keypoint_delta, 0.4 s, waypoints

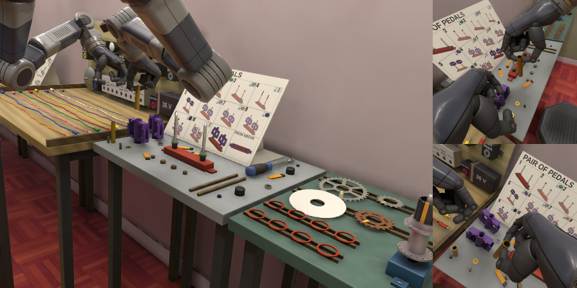R -222 200 1094, -21 96 17, 60 -1 80, 3, tips 17 34 106, 18 58 108, 7 45 63, -10 42 57, -22 41 51. L -323 202 1154, 4 88 -47, -100 0 -9, 18, tips 17 -24 106, 17 -70 108, 6 -43 75, -10 -40 66, -21 -39 60. Base. Camera 390, 3 30 95, 100 -9 0

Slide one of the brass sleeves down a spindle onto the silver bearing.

R578483493505501504500501497t500507497i502492496m500500500r499501499l500500500 L500500500496500499504500500t500500500i500500500m500500500r500500500l500500500 B500500500
